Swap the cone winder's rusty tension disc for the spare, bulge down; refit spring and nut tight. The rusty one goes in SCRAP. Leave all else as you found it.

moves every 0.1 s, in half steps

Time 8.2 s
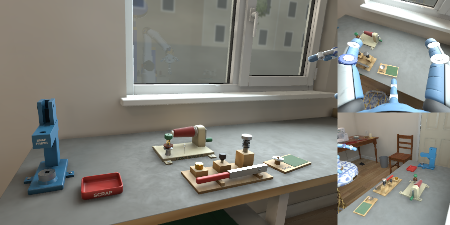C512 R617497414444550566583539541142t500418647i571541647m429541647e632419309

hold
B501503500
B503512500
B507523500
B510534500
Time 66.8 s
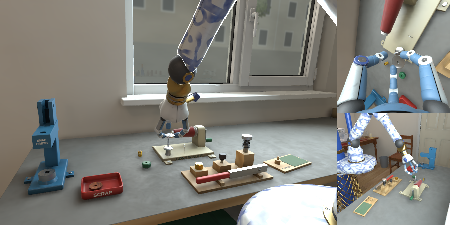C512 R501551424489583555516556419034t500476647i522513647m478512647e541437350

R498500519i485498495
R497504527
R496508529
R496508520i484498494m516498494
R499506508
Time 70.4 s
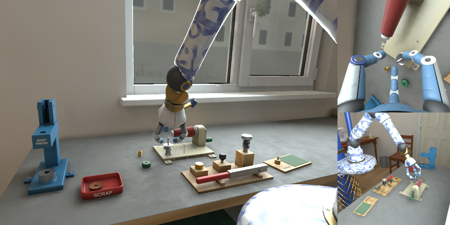C512 R499555429489583555516556419042t500473647i525517646m475516647e539441354

R469442487504494502500t500512495i483488493m517488493
R446458479504492502500t500504500i497497500m503497500
R428482471504490500500t500501502i500499502m500500502
R426508470506490501500t500496502i504502503m496502503
R437532475506492502500t500507497i489494496m511494496
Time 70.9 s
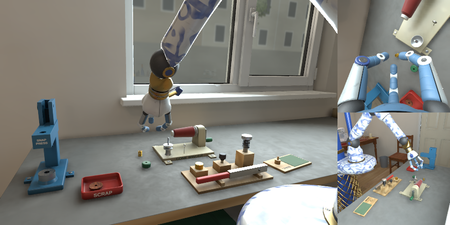C512 R484547423484580557522559423028t500479646i520511646m481511646e536439349

R458548482504492502500t500500501i500500501m501500501
R478554491504494502500t500503499i497498499m504498499
R491544496502496501500t500496502i505503503m495503503
R498530499
R500516500
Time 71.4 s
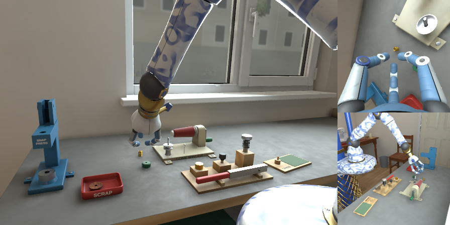C512 R478559421481579558525561425023t500480646i517510646m484510646e528446351

hold
hold
hold
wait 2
R499508508
R497518518
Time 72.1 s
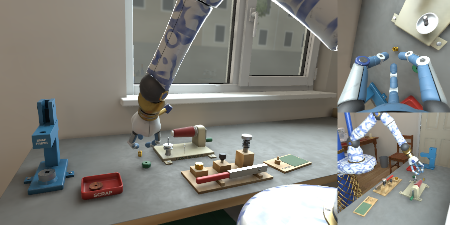C512 R478560421480579558525561425026t500479646i518510647m482510647e527447352

R491530531
R489540537
R490538535
R493528525t500502500i497499500m503498500
R496518515t500505500i495498500m505497500
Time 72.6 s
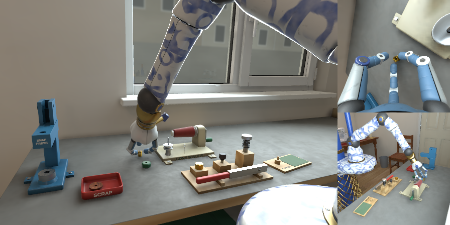C512 R475570430481579558525561425025t500479646i518510647m483510647e524457358

R496512509i495497500
R498506506t500505500i496497500
Rt500502499i496498498m504498498
Rt500502499i496498498m505498498
Rt500503499i495498498m506497498
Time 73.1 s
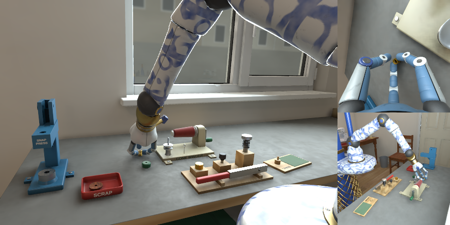C512 R475572431480579558525561425014t500485646i513507646m487507647e523459360

hold
Rm505498498
hold
R500496500t500498501i498501500m500502500
R500486500
